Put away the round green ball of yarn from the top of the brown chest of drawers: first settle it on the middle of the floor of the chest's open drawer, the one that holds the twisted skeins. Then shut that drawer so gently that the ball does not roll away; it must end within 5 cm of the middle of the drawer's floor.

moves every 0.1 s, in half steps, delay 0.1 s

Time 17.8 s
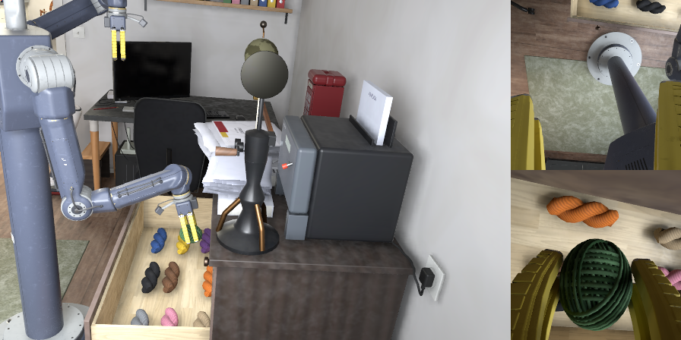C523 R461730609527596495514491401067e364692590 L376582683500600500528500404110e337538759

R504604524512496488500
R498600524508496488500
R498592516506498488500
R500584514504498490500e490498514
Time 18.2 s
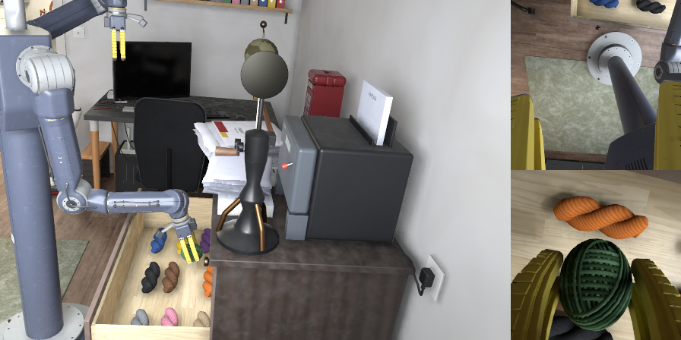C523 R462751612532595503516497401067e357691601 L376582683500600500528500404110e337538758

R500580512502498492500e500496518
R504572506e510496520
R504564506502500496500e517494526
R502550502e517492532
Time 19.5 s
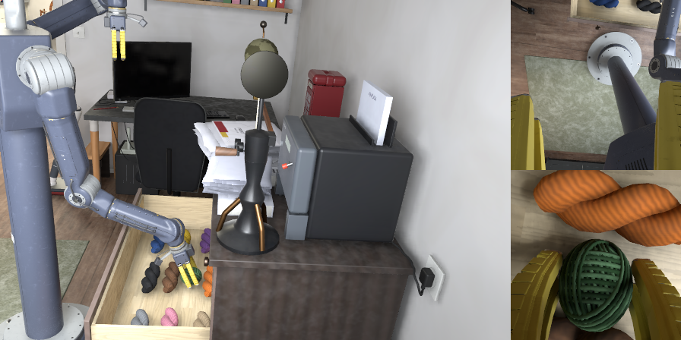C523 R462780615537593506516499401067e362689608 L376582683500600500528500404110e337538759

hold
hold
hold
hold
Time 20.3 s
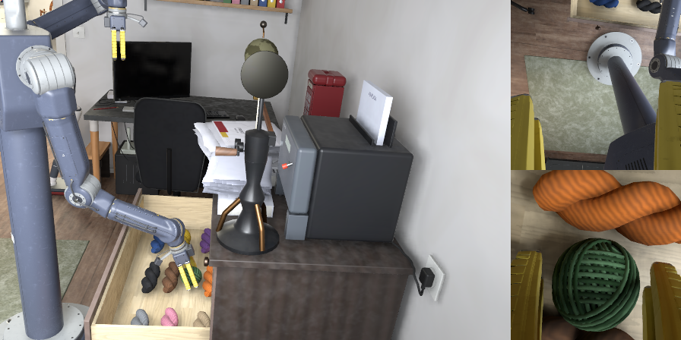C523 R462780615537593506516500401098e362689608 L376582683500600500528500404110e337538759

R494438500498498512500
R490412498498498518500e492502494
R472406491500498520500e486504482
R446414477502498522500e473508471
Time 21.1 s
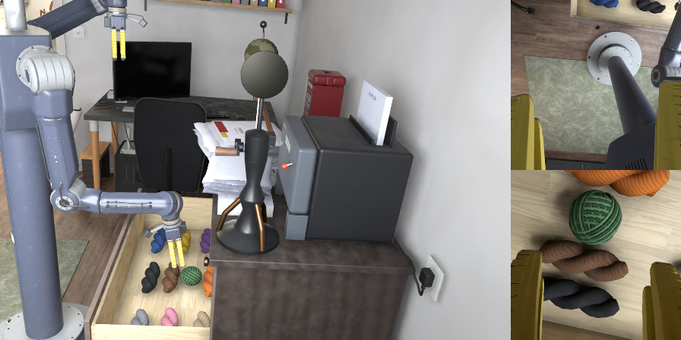C523 R446751609515599508518505402097e351691600 L376582683500600500528500404110e337538759

R407446466498496518460e453502433
R407446470490498516460e453500431
R406446476482500512460e453496431
R404448480474502511460e455492431
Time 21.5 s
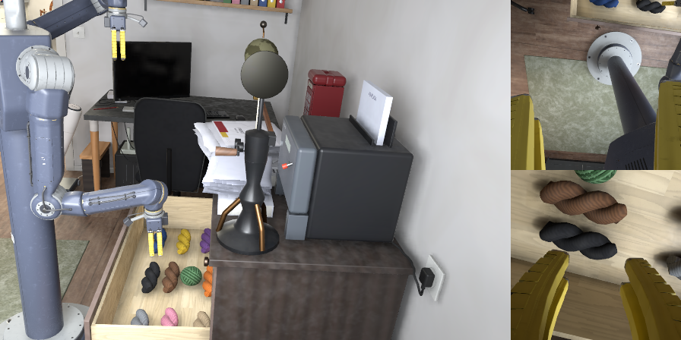C523 R428740602504600507520507402055e339692587 L376582683500600500528500404110e337538759

R400456482470504507465e449488439
R398466480474502501500e429482453
R395480474482502496500e401472472
R395496468488502494500e389462460
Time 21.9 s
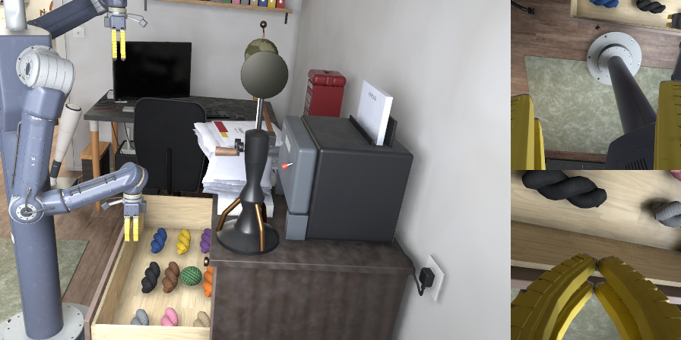C523 R404728597500599487518487403000e326689575 L376582683500600500528500404110e337538759

R407522464494500494500e403454432
R429550459502500496500e423454426
R455570459506504498500e441462451
R477578460508506498500e465474467
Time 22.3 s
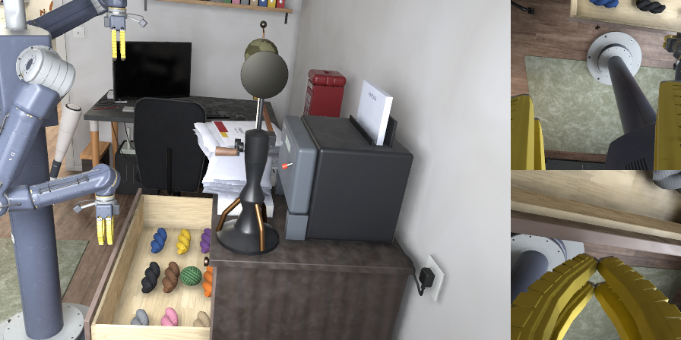C523 R385733590505598482516481403000e304680563 L376582683500600500528500404110e337538759

R489572468510504498500e481484474
R498554476508502498500e492492488
R502532486
R500514494502500500500
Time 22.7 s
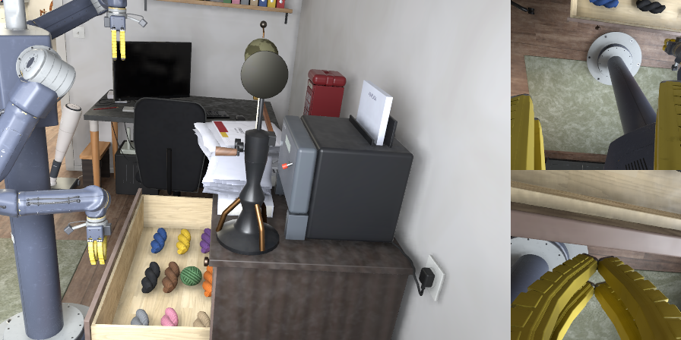C523 R381747583505599487513486402000e299676558 L376582683500600500528500404110e337538759

hold
hold
hold
R512500500e506506510
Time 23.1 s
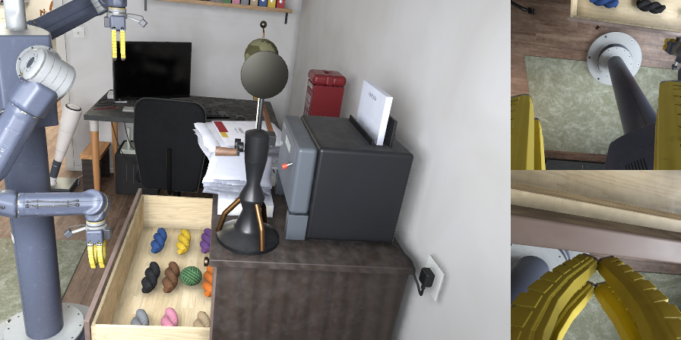C523 R382749582505599488513488402000e299676558 L376582683500600500528500404110e337538759

R522500502e514512518
R526500501e516514522
R526498501e516514522
R526498501e520514514
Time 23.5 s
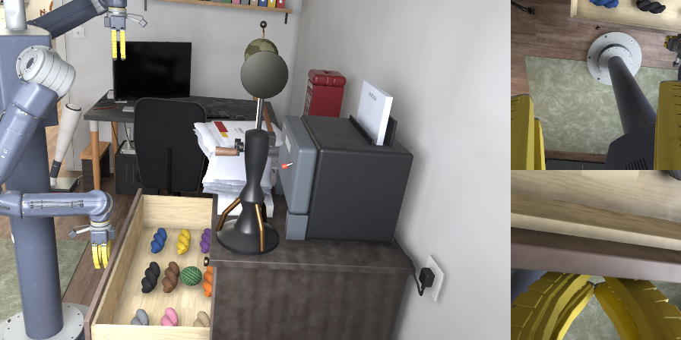C523 R386749582505599489513488402000e301678561 L376582683500600500528500404110e337538759

R532500501500500498500e524512504
R546500503500498494500
R554500503500496492500e532518515
R562500503500496492500e533520531
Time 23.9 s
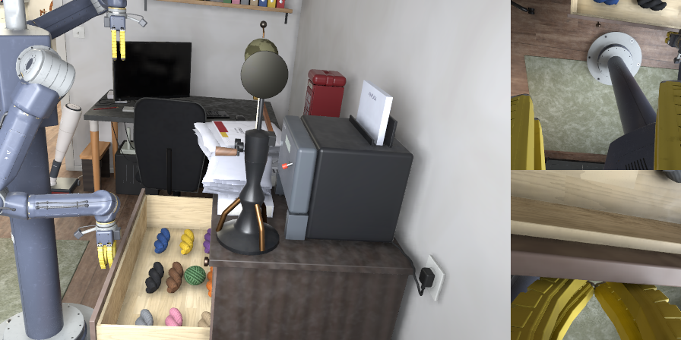C523 R391750582507599489512488401000e305680563 L376582683500600500528500404110e337538759

R568500505500496490500e537522531
R574502505502496488500e540520517
R574502505502496488500e544518507
R572500505500498488500e544516505
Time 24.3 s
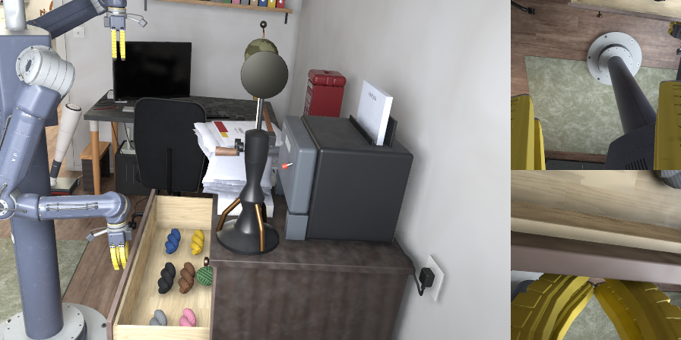C523 R404750583513599490512488401000e312684569 L376582683500600500528500404110e337538759

R572500505500498488500e541518525
R574500505502496488500e539516543
R574500505502496488500
R574500505500496488500
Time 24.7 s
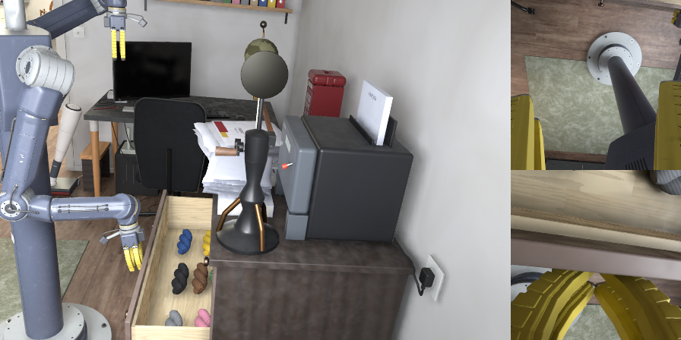C523 R417750584520598490511488401000e319687574 L376582683500600500528500404110e337538759

R572500505500496488500
R574500505502496488500
R574500505502496488500e545512535
R574500505500496488500e545510539
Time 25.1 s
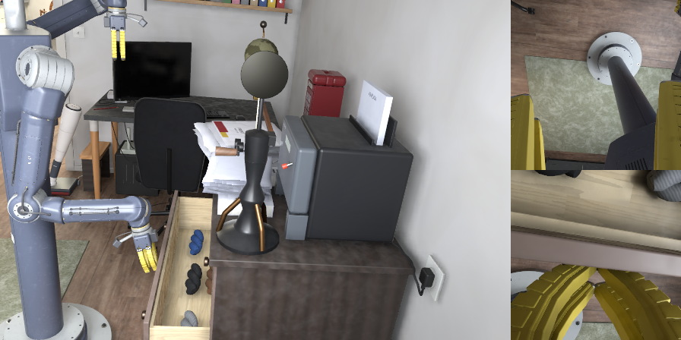C523 R430751584527596491512488401000e328690578 L376582683500600500528500404110e337538759

R572500505500498488500e546508519
R572500505502496488500
R574500505502496488500e548506523
R574500505500496488500e549504541
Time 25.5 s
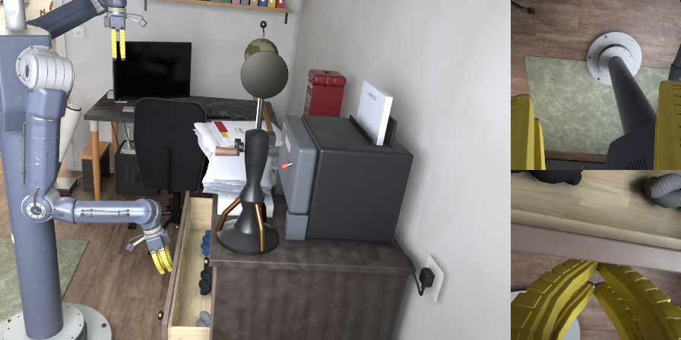C523 R443751585534594492511488401000e336691583 L376582683500600500528500404110e337538759

R572500505500498490500
R572500505502498490500
R572500505502496488500
R572500505500496488500e553500529
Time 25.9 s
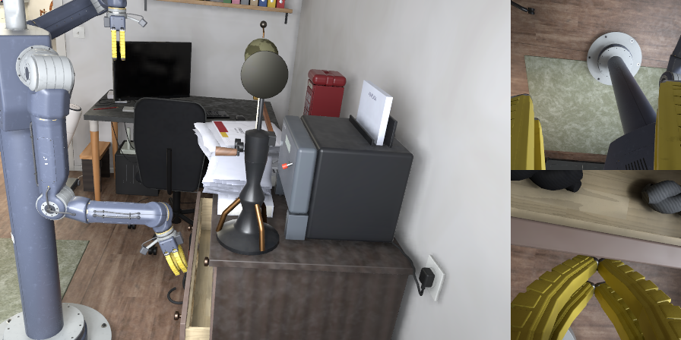C523 R455752586539592493511488401000e346692589 L376582683500600500528500404110e337538759

R572500505500496490500e555498535
R568498505
R560498503
R550498503
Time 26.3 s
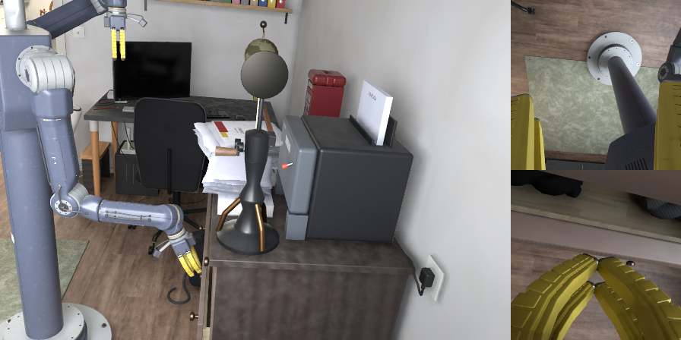C523 R469752586545589494511488401000e355692595 L376582683500600500528500404110e337538759

R542498503e542496515
R538498503e536494523
R534498503e532494519
R532498503
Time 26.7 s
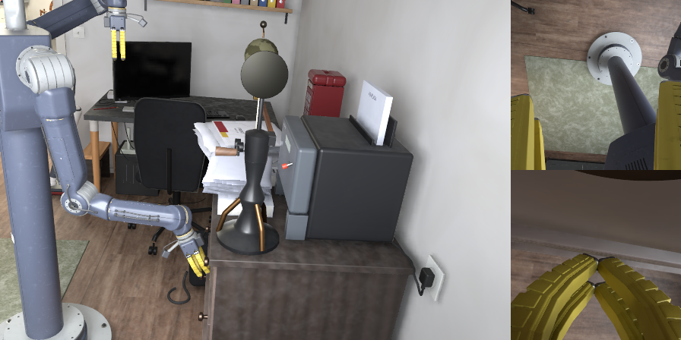C523 R476752587545589494511488401000e363691598 L376582683500600500528500404110e337538759

R530498501
R532496501
R538496501
hold
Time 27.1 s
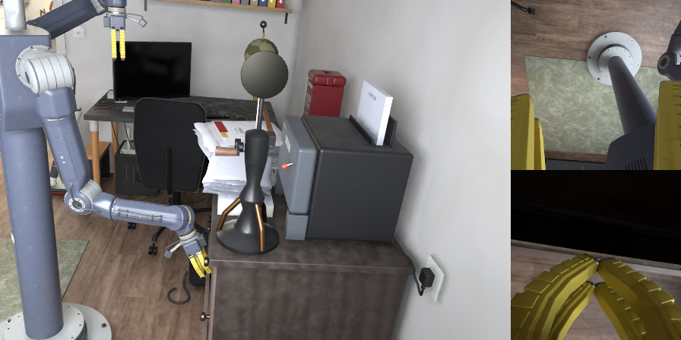C523 R477753587544590494511488401000e366691600 L376582683500600500528500404110e337538759

hold
hold
hold
R514494500498496502500
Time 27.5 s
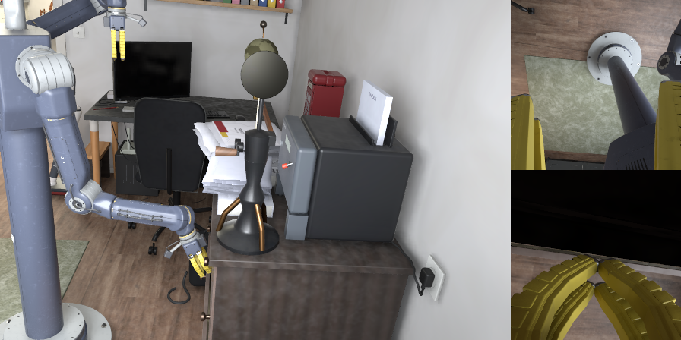C523 R477753587544589494510488401000e366691600 L376582683500600500528500404110e337538759

R488492500498498508540
R450494497500498516540
R410496494498498520540e446508485
R396492494498500522540e436506483
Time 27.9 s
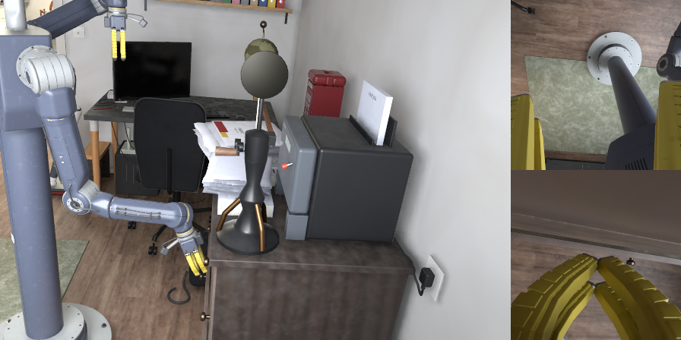C523 R472751587539592493512488401000e364691600 L376582683500600500528500404110e337538759

R400490496498502522540e442504487
R422492496500502518540
R448494497500502512540
R476496498500500506540
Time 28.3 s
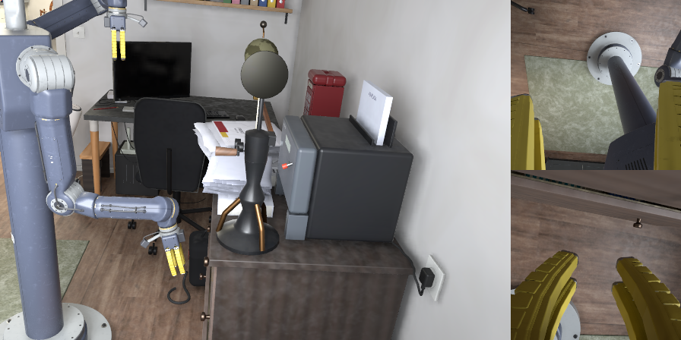C523 R452749586525596492512489401038e351692597 L376582683500600500528500404110e337538758

R490500500500500504540
R498502500500500502540
R500500500500500500540
R500500500500500500535
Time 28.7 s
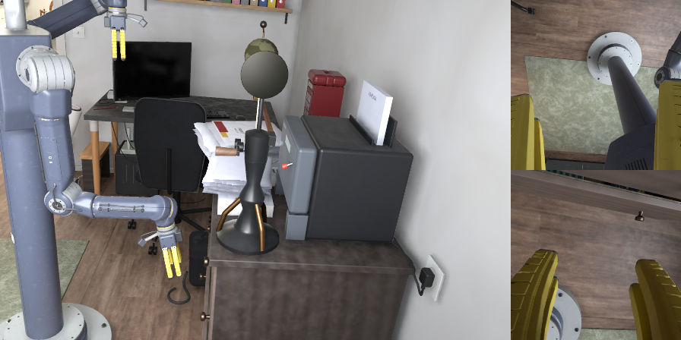C523 R449749586523597492513489401082e350692597 L376582683500600500528500404110e337538759

hold
R500500500
hold
hold
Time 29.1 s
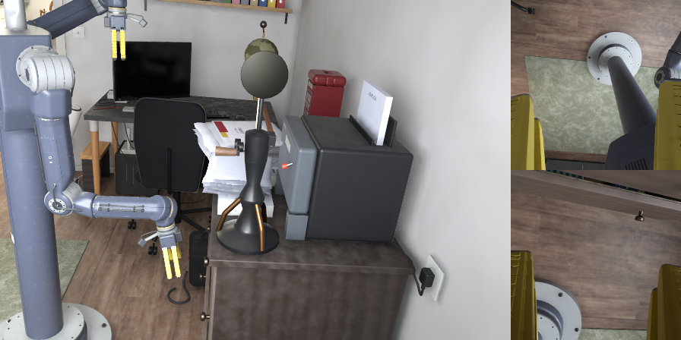C523 R449749586523597492512489401110e350692597 L376582683500600500528500404110e337538759

hold
hold
hold
hold
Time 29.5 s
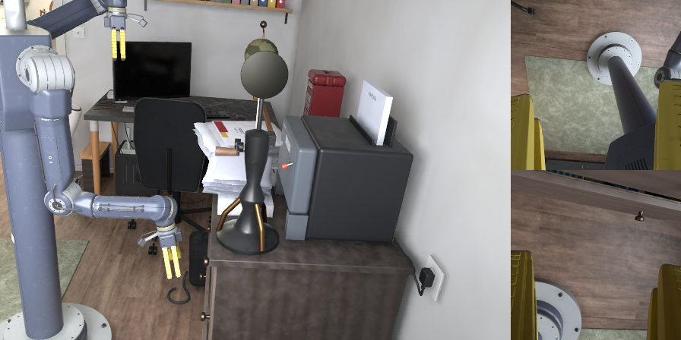C523 R449749586523597492513489401110e350692597 L376582683500600500528500404110e337538759

hold
hold
hold
hold
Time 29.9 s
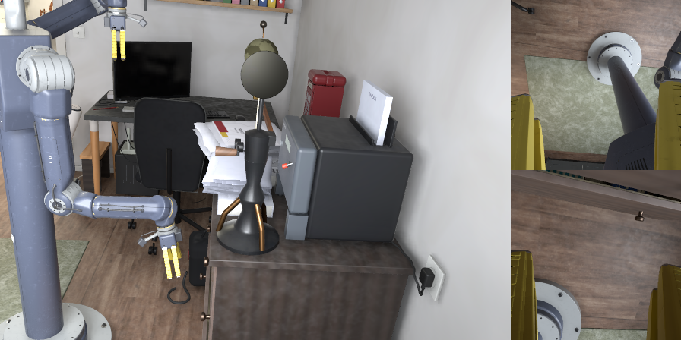C523 R449749585523597492512489401110e350692597 L376582683500600500528500404110e337538759

done
